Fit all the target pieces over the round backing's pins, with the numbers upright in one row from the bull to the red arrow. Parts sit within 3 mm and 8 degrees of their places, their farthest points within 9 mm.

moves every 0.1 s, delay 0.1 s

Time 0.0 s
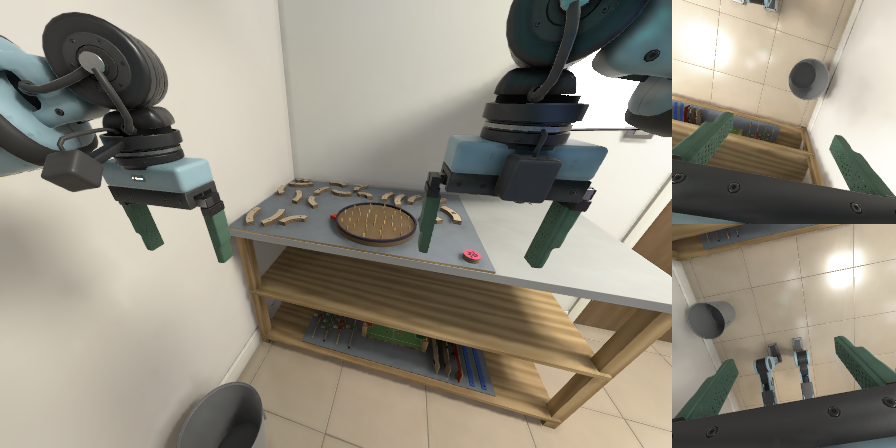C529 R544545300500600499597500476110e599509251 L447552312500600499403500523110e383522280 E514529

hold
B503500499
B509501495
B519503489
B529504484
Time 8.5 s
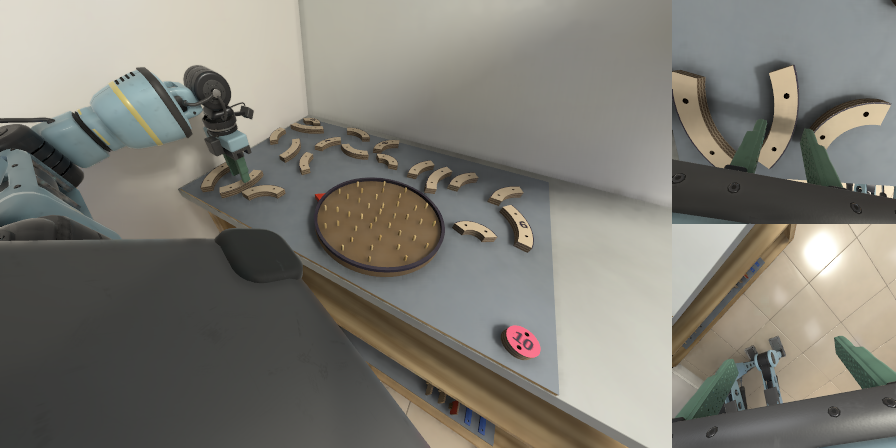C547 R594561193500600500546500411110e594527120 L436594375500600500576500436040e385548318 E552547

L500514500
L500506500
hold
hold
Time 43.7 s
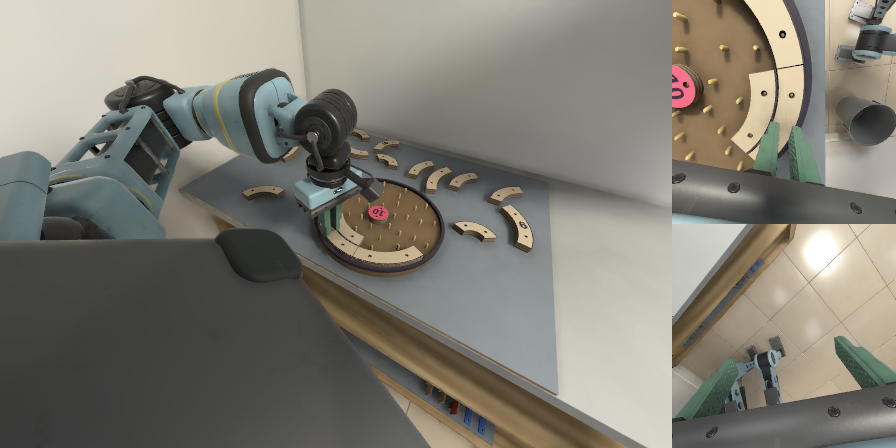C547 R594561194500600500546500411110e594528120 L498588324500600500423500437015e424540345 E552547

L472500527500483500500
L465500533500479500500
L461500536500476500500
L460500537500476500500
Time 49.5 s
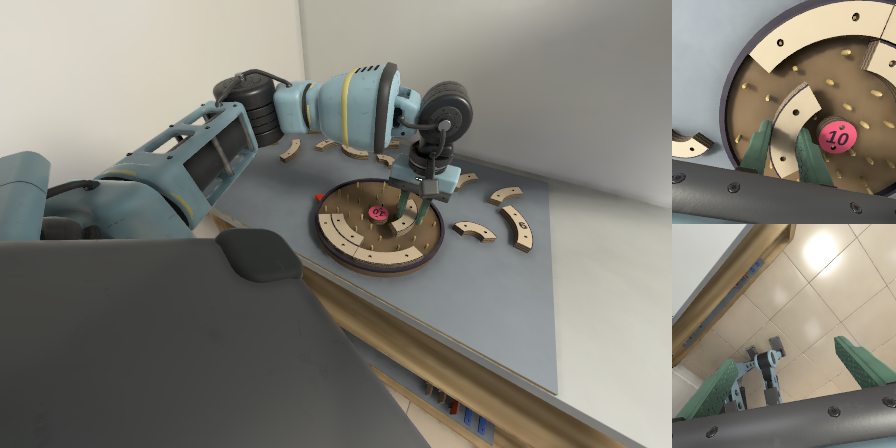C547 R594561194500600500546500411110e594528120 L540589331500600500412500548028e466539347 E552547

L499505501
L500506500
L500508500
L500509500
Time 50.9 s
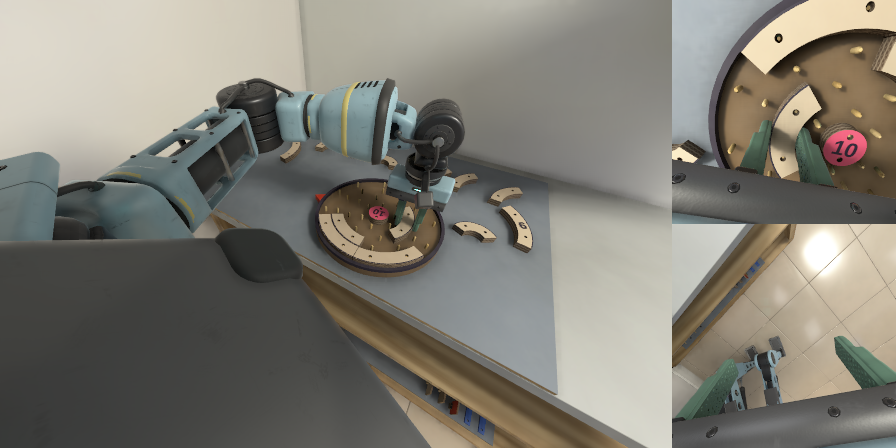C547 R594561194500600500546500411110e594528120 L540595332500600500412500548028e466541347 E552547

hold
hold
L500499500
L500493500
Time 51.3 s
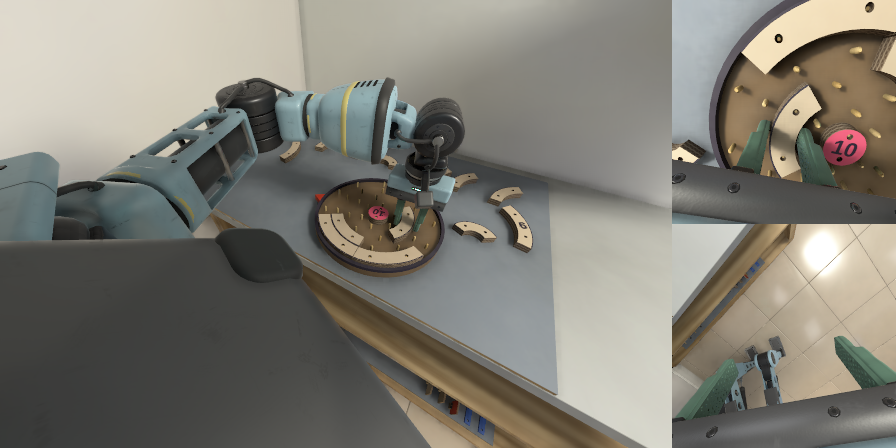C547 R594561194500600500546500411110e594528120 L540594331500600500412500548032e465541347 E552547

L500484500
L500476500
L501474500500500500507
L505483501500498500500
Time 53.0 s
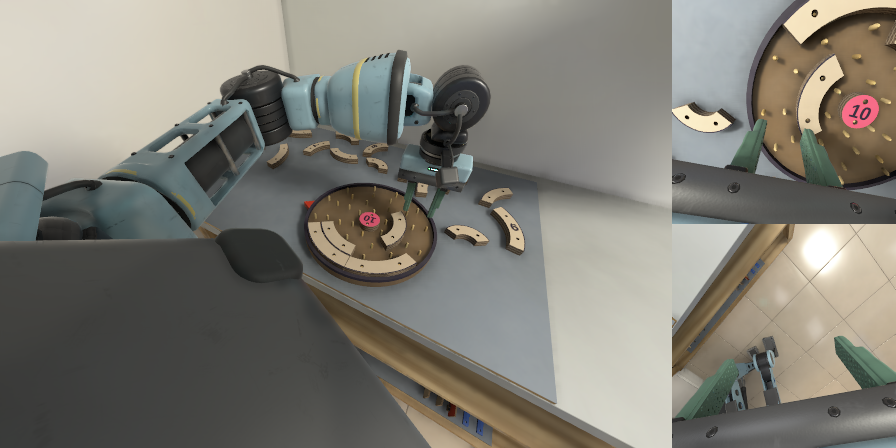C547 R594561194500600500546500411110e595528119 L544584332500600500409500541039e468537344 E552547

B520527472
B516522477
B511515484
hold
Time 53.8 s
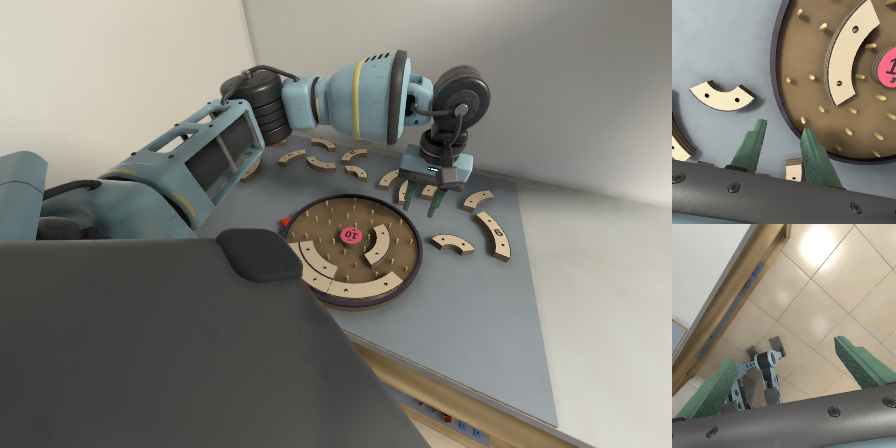C547 R594561194500600500546500411110e594528120 L544584332500600500409500542039e469537346 E552547

hold
hold
L505500499500499500500
L512501499500498500500
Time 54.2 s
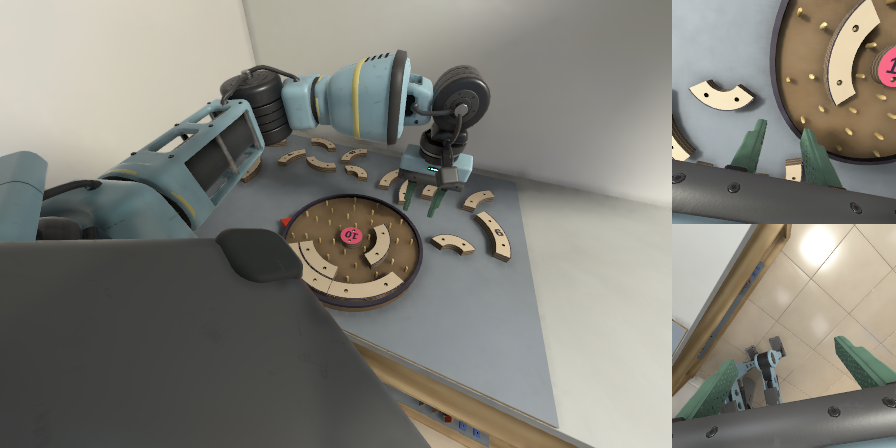C547 R594561194500600500546500411110e594528120 L545584332500600500409500541039e469537346 E552547

L526503497501495500500
L540504496502491499500
L550504495502489499500
L553504494502489499500
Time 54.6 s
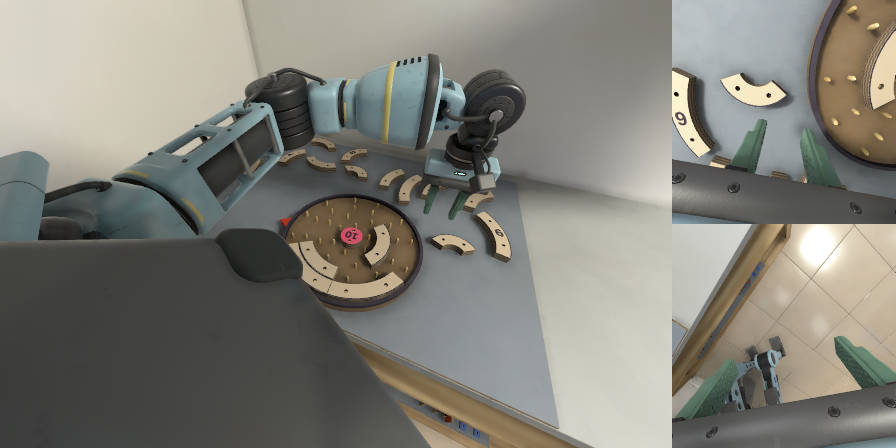C547 R594561194500600500546500411110e594528120 L558585331501600501405500532039e480537342 E552547

L554505494502489499500
L554505495502489498500
L550504495502490498500
L544504496502491498500
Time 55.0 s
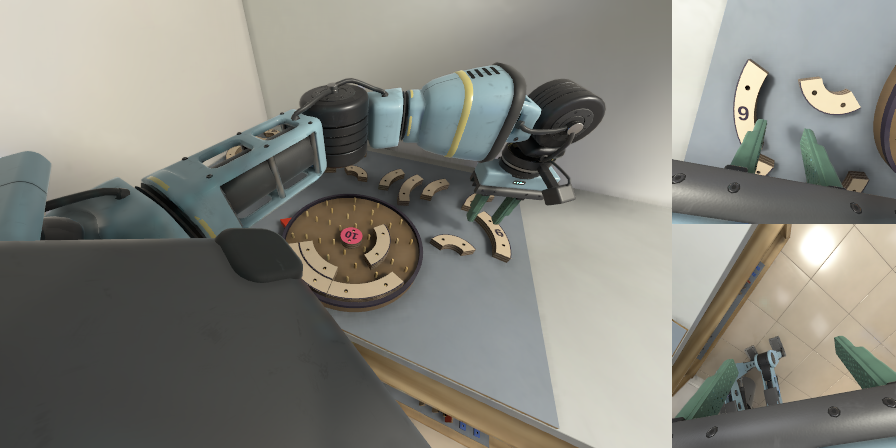C547 R594561194500600499546500411110e594528120 L581587329501600504401501516039e501538330 E552547

L533503497501493498500
L520502498501496499500
L509501500501498499500
hold
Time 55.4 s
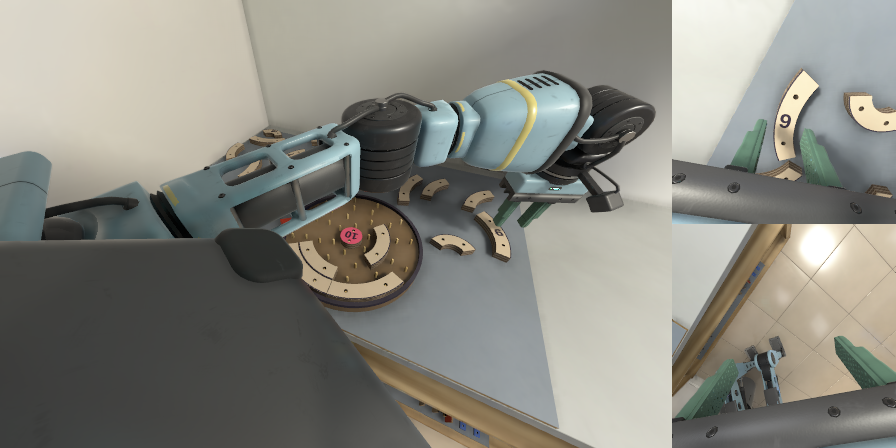C547 R594561194500600500546500411110e594528120 L593588327502600505400502508039e515538315 E552547

hold
hold
L499504501498500501500
L497509503495500502500
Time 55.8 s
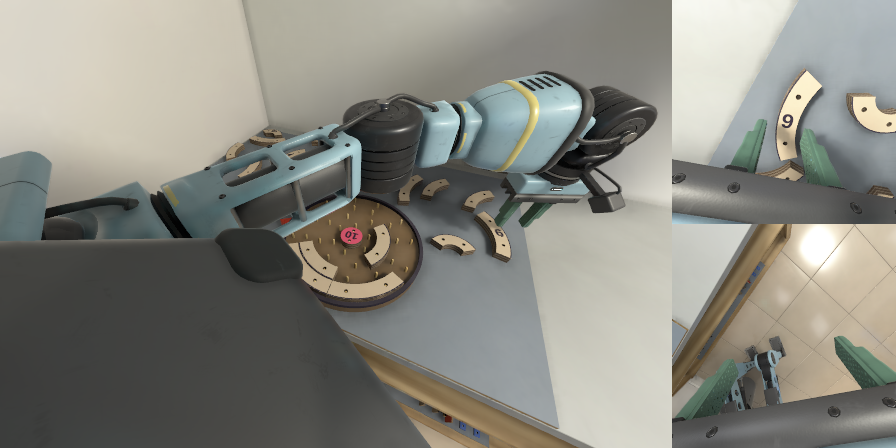C547 R594561194500600500546500411110e594528120 L593589327503600505400502507039e516538315 E552547

L497512502496500502500
L498513501498500501500
L500515500
L500517501499500500500
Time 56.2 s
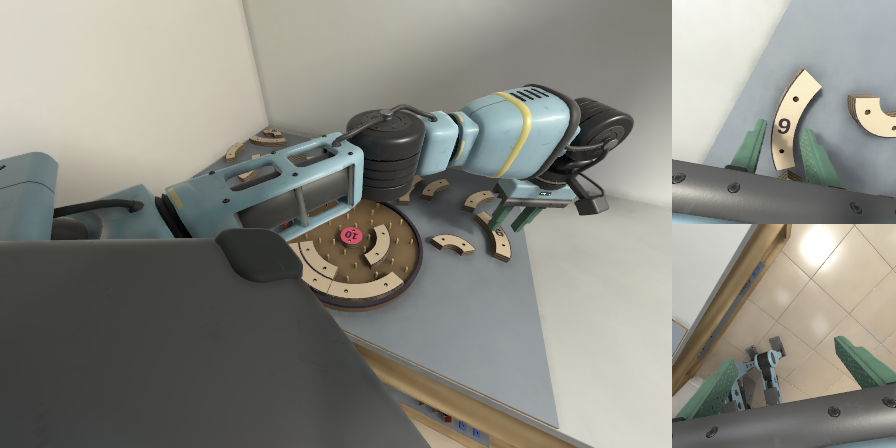C547 R594561194500600500546500411110e594528120 L592594328500600501400500507039e517541314 E552547

L500512500
L500506500500500500486
hold
hold
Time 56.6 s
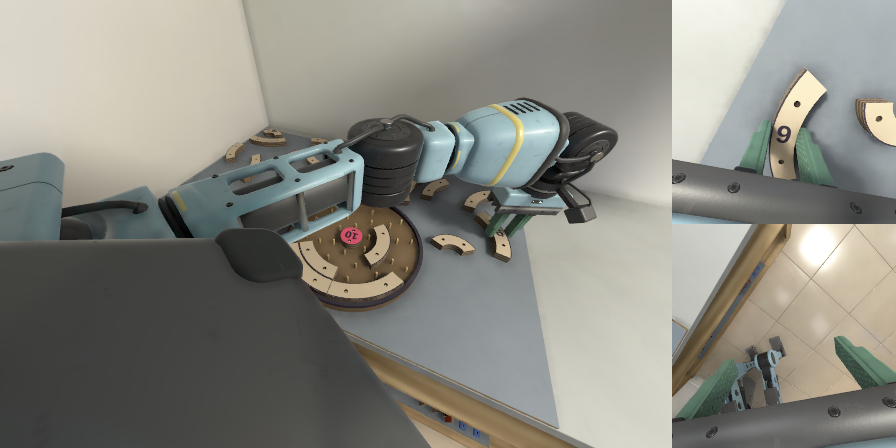C547 R594561194500600500546500411110e594528120 L592598328500600500400500507028e517543313 E552547

hold
L500500500
L500493500500500500497
L500485500
L500474501
L498469501500499500500
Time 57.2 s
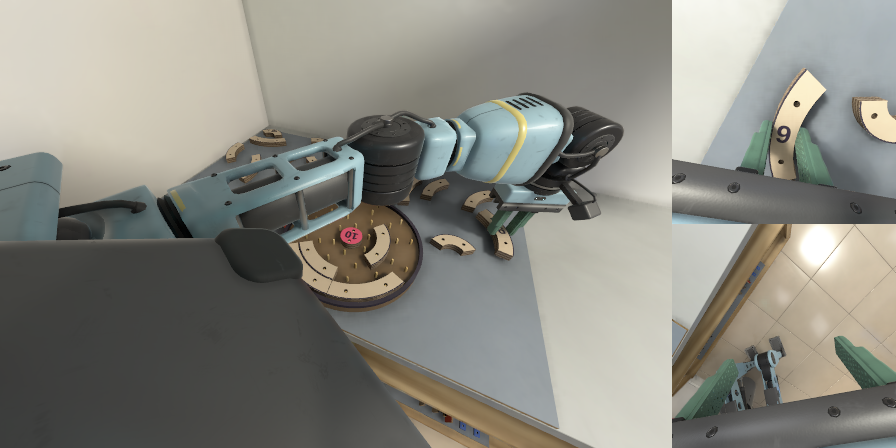C547 R594561194500600500546500411110e594528120 L592595328500600500400500507028e517542313 E552547

L488478500500492500500
L476491501500483500500
L465498503500475500500e462495540
L457500502499469500500e456491540
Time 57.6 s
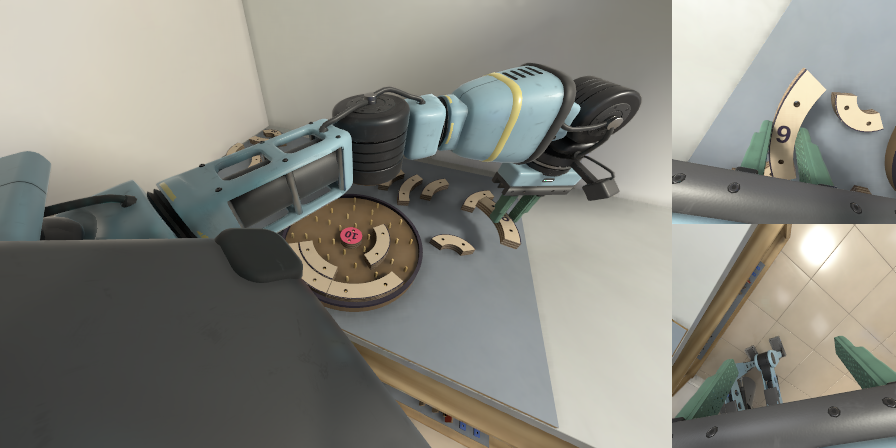C547 R594561194499600500546500411110e594528120 L587586329500600500400500495028e511537321 E552547

L453501501499467500500e454493536
L452501502499466501500
L452500502499465501500
L452500502499465500500
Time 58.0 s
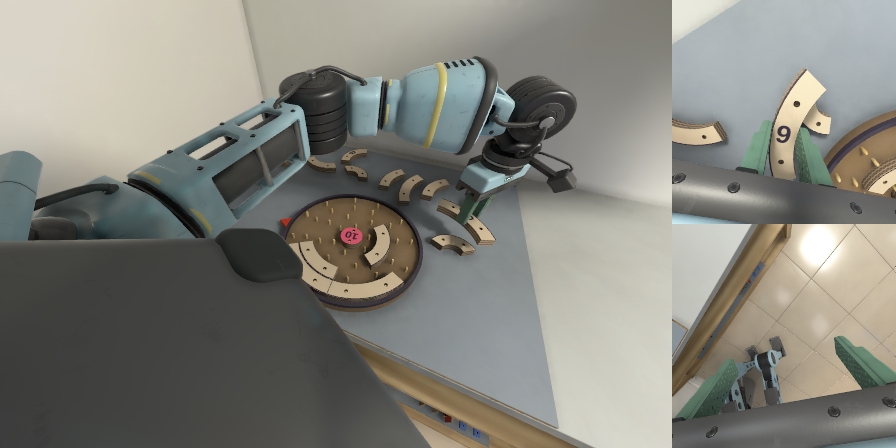C547 R594561194499600500546500411110e594528120 L568586330500600500414501449028e491535336 E552547

L452500502499465500500
L452500502499465501500
L452500502500465501500
L452500503500465500500e455497509
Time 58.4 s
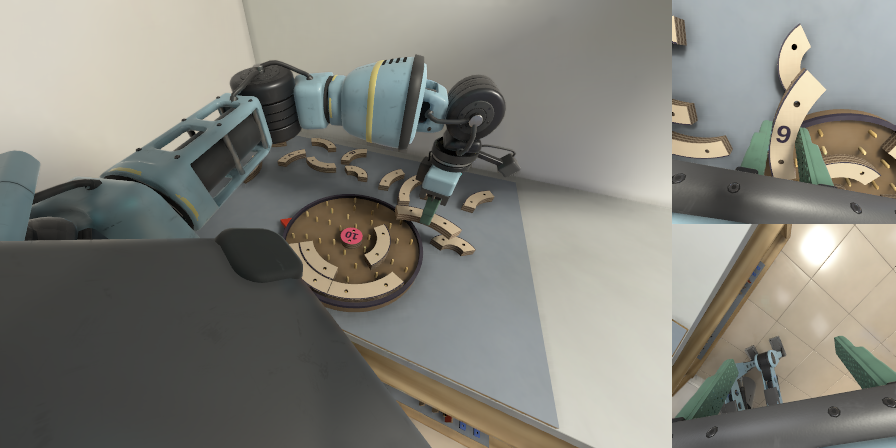C547 R594561194499600500546500411110e594528120 L547587330500600500451500413028e472535345 E552547

L453500503499465500500
L452500502499465501500
L453500502499466501500
L452500502500466500500
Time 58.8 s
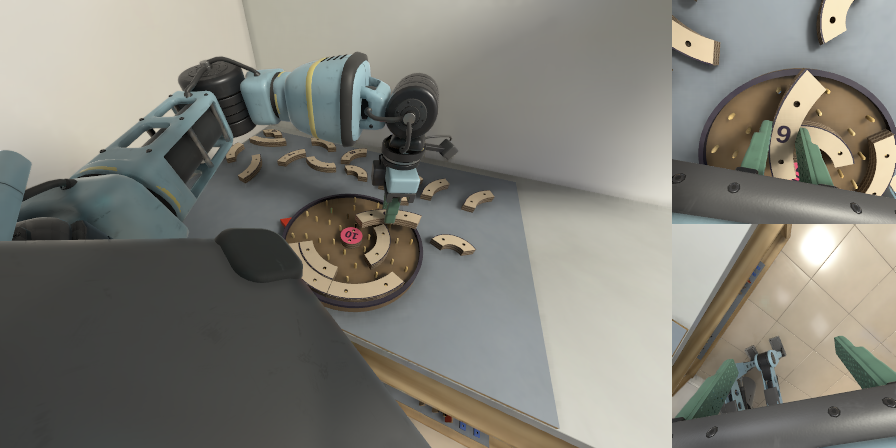C547 R594561194499600500546500411110e594528120 L526586331500600500502500400028e451535348 E552547

L452500502500465500500
L452500502499465500500
L453501502499466501500
L453502503500466501500
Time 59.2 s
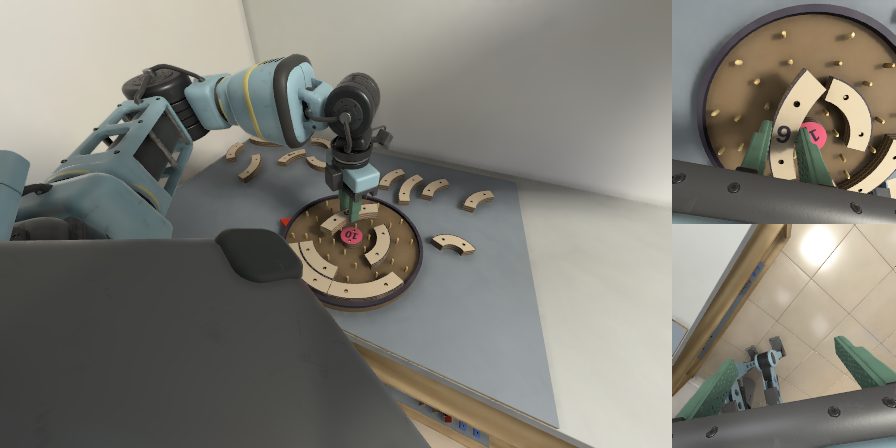C547 R594561194499600500546500411110e594528120 L505586332501600500552500414028e430537346 E552547

L453503503500466501500
L455504502499467500500
L466504501499475500500
L479502501500484501500
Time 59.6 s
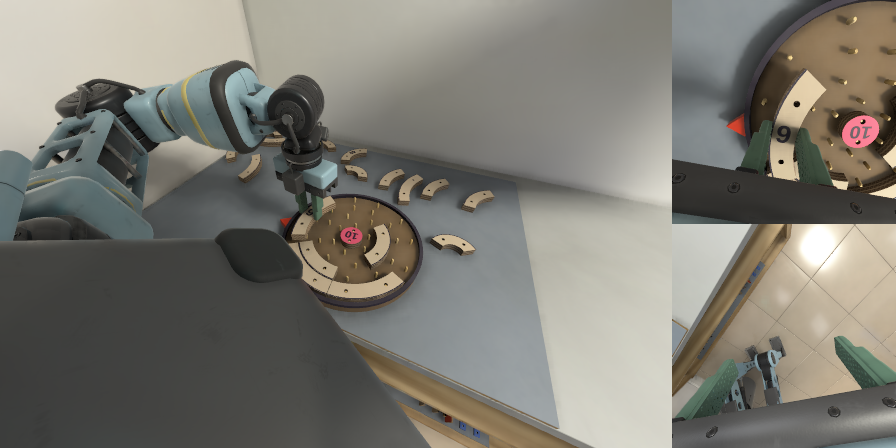C547 R594561194499600500546500411110e594528120 L485587333501600500587499451028e408540338 E552547

L490501501500492501500
hold
hold
hold
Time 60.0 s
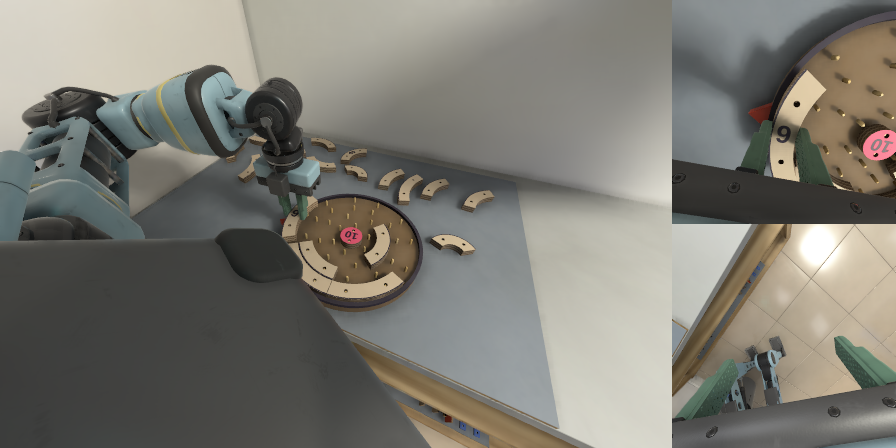C547 R594561194500600500546500411110e594528120 L479588334500600500594500465028e402541335 E552547

L501501499
L502502499500501500500
L502504500
L501506500
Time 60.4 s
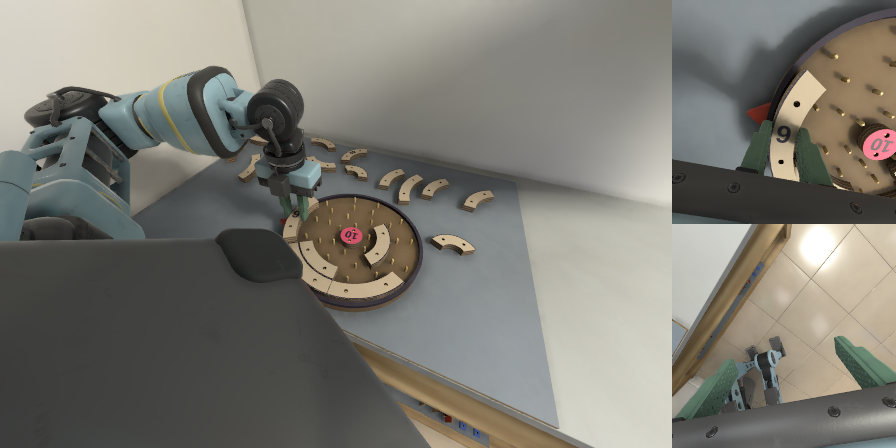C547 R594561194500600500546500411110e594528120 L479589333500600500593500464028e403541335 E552547

L500508500
L500509500
L500510500
L500512500
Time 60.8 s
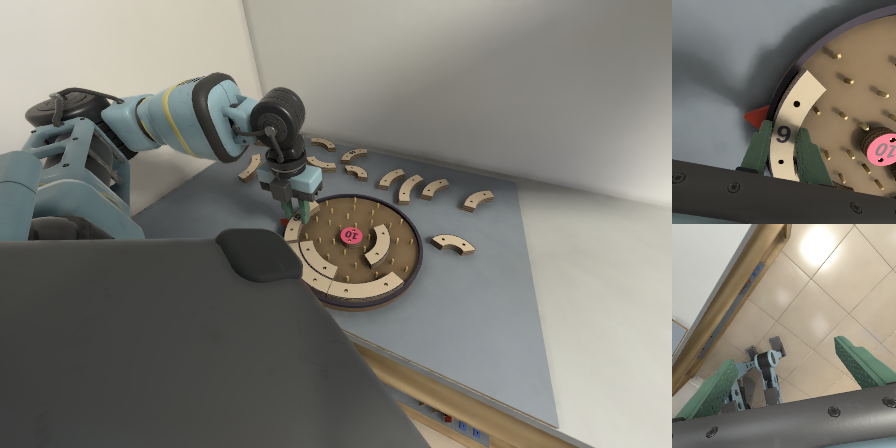C547 R594561194500600500546500411110e594528120 L479592334500600500593500464028e403542335 E552547

L500512500
L500511500
L500510500
hold
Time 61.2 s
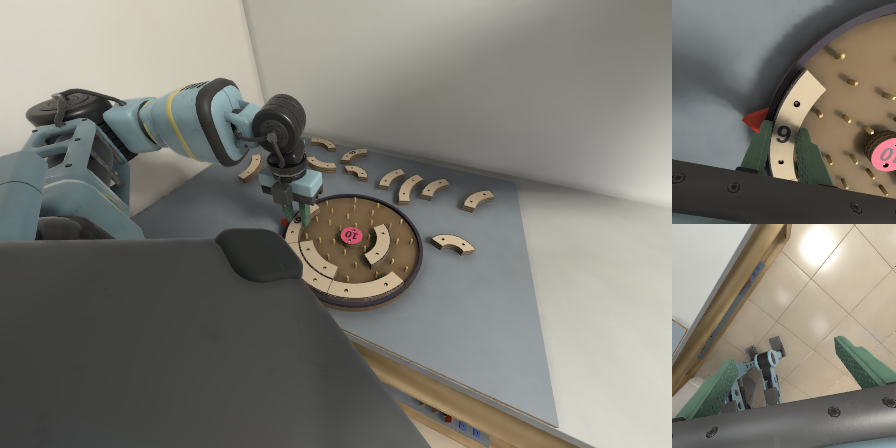C547 R594561194500600500546500411110e594528121 L479594334500600500593500464028e403542335 E552547

hold
L500505500
L500500500500500500504
L500499500
hold
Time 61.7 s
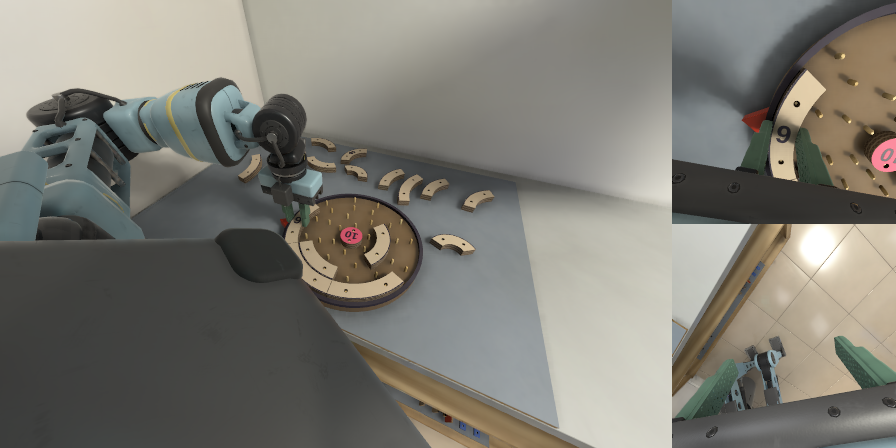C547 R594561194499600500546500411110e594528120 L479593333499600500593501464029e403542335 E552547

hold
L500499500
L500493500
L500487500
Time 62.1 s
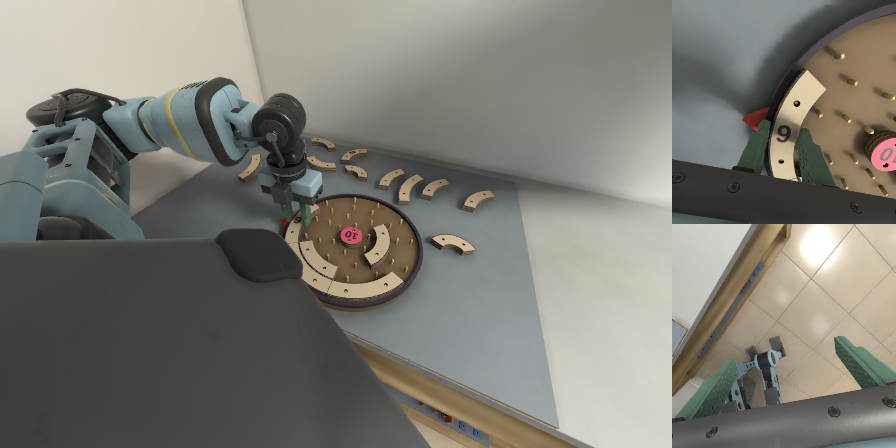C547 R594561194500600500546500411110e594528120 L479593333500600500593501464032e403542335 E552547

L498487503
L495490508500499500508
L486494522500497500500
L478498535500496500500
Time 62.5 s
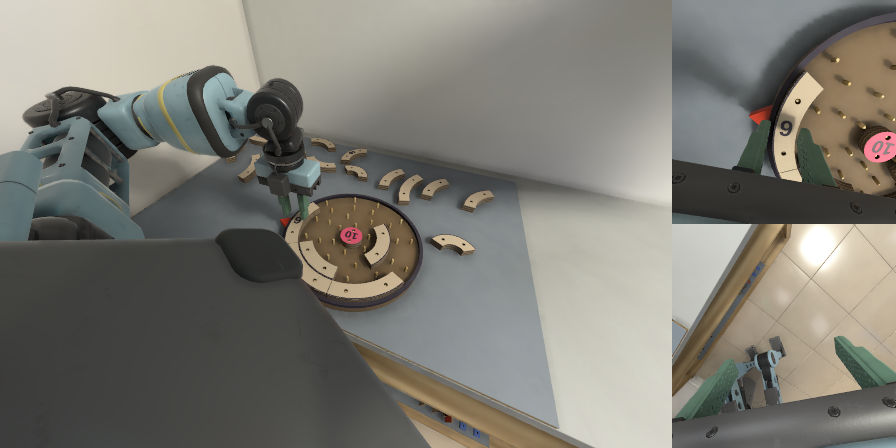C547 R594561194500600500546500411110e594528120 L478588335500600500594500465036e402541335 E552547

L473500543500496500500
Re500499500 L471500546500495500500e485505488
L470500546500495500500e489505491
L470500546500495500500e493503494
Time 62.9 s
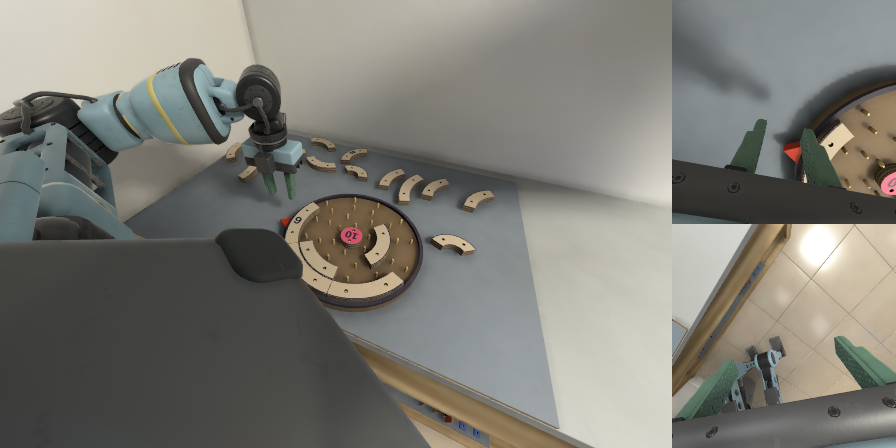C547 R594561194500600500546500411110e594528120 L467587352500600500596500471040e395542329 E552547

L471501546501495500500e497500497
L471500546501495500500
L471500546501495500500
L471501547501495501500
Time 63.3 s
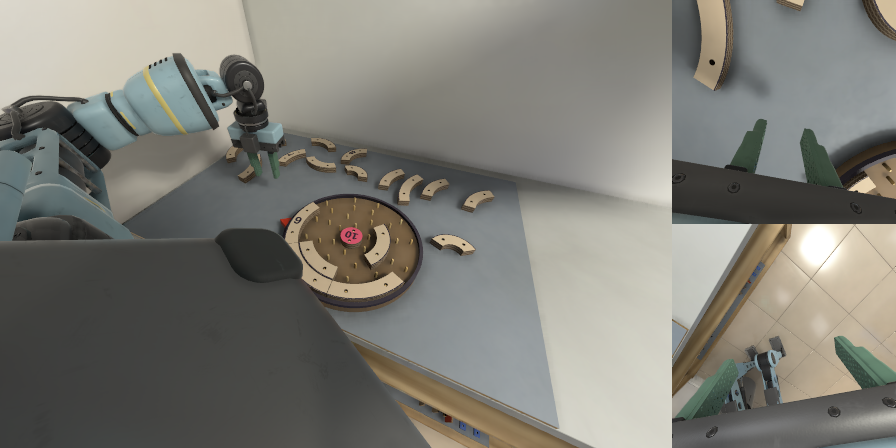C547 R594561194500600500546500411110e594528120 L454588373501600499598499478040e393543328 E552547

L472501547501495501500
L473502544500495500500
L480502533501496500500
L488501520
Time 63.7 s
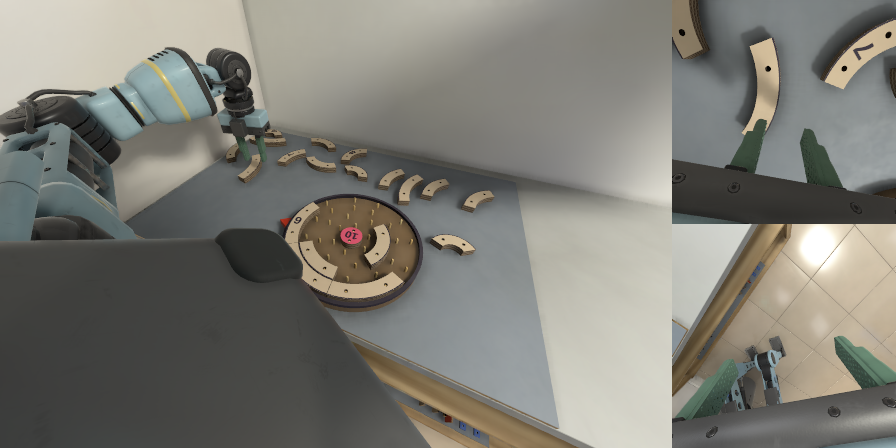C547 R594561194500600500546500411110e594528120 L442588392501600499599499486040e397542331 E552547

L496500510501499501500
hold
L501500500
hold
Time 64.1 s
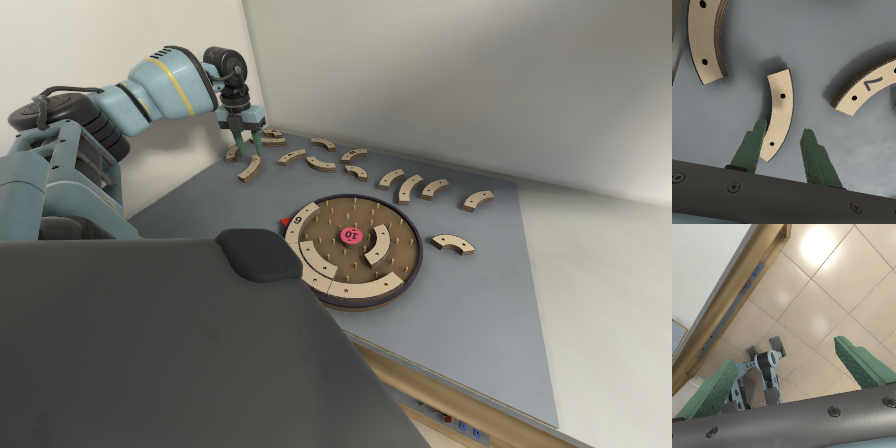C547 R594561194500600500546500411110e594528120 L438588398500600500599500488040e399542333 E552547

L500500500
hold
L499502499
L498506497
L497511496
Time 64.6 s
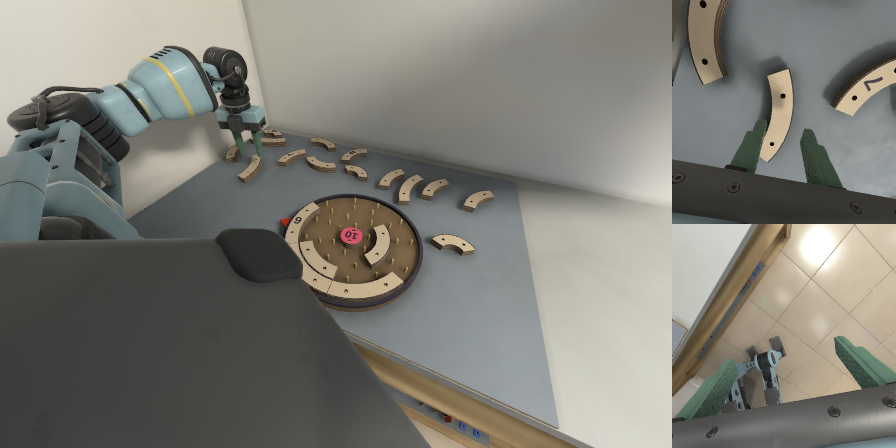C547 R594561194500600500546500411110e594528120 L438589398500600500599500488040e399542332 E552547

L497513497
L499515499
L500517500
L500515500
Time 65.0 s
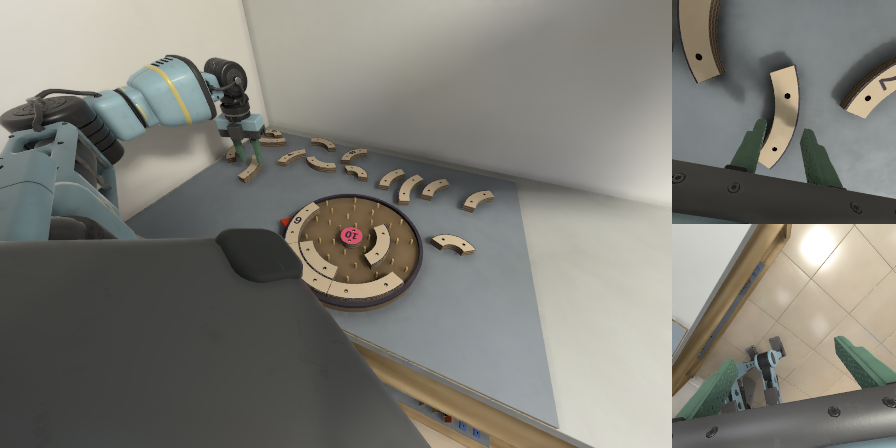C547 R594561194500600500546500411110e594528120 L437594396500600500599500488040e398542331 E552547

L500508500
L500503500
hold
L500501500
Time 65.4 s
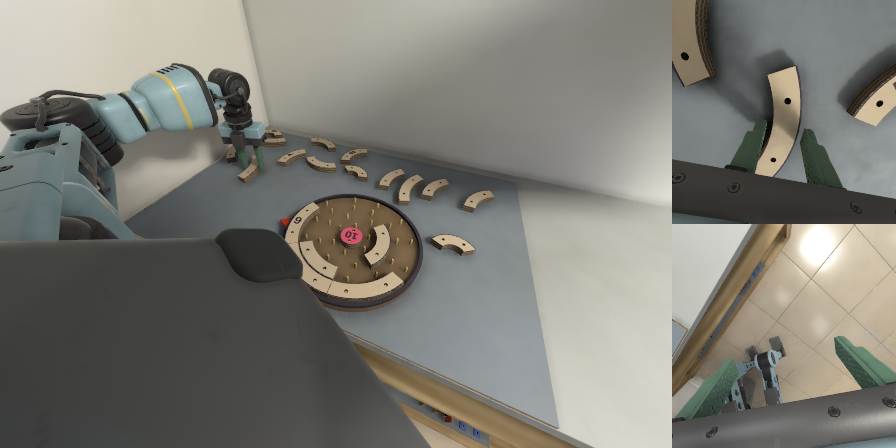C547 R594561194500600500546500411110e594528120 L437598396500600500599500488040e397542331 E552547

L500500500500500500485
L500500500
hold
hold
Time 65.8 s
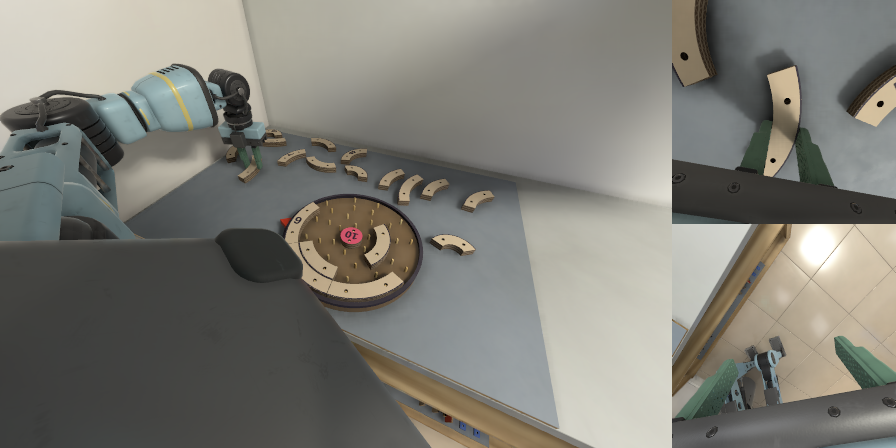C547 R594561194500600500546500411110e594528120 L437598397500600500599500488028e397542331 E552547

L500499500
L500493500
L500484500
L500474500
L501470499
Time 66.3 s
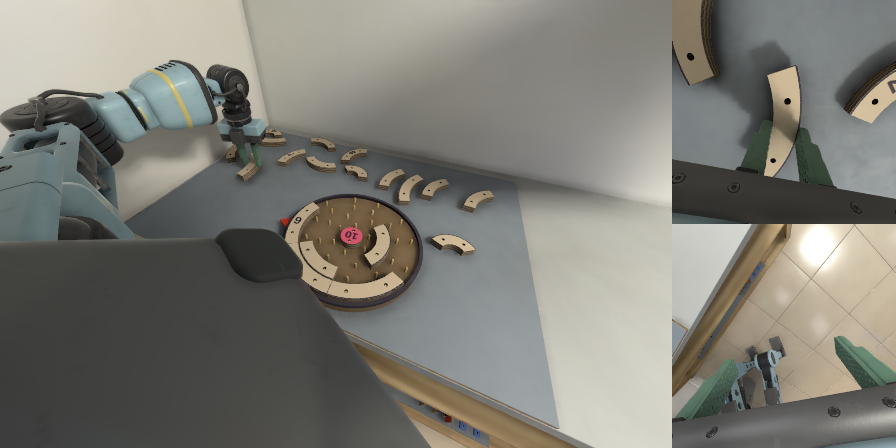C547 R594561194500600500546500411110e594528120 L437595396500600500599500488027e397542331 E552547

L507478496500498500500
L514491492500496500500
L527498485500494500500
L538500478499491500500
